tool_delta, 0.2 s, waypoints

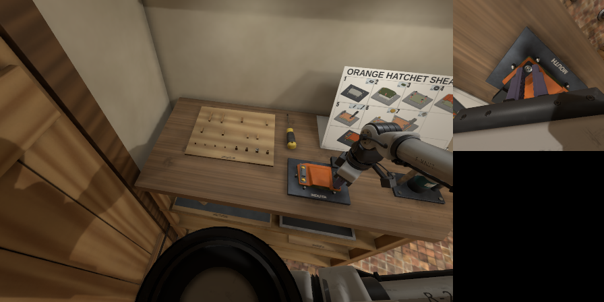R 363 585 320, 1 100 0, -72 0 -69, 15. Base. Camera 640, 0 79 61, 100 0 0

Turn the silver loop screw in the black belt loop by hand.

R499501500501500439500 B500500500
